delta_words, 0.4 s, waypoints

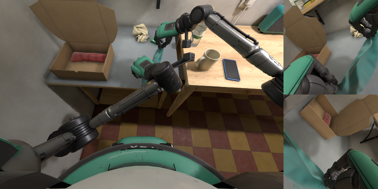R 100 383 479, 1 95 30, -96 -7 27, 0, tips 15 39 125, 21 51 126, 4 53 126, -12 47 121, -28 49 110. L 18 383 301, 0 96 27, 56 22 -80, 0, tips 15 -37 125, 21 -50 126, 3 -48 125, -13 -47 122, -27 -49 109. Base. Head 0 55. Camera 542, 0 89 45, 100 0 0

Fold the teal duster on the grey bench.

R left 34 down 8 away 10 tipaway 4 ccw 9 tipright 2t504530486i498482492m501492495r500502500l500500500 L right 18 down 8 near 6 tipaway 2 ccw 7 tipright 2t504468485i498518492m502507496r500500500l500500500
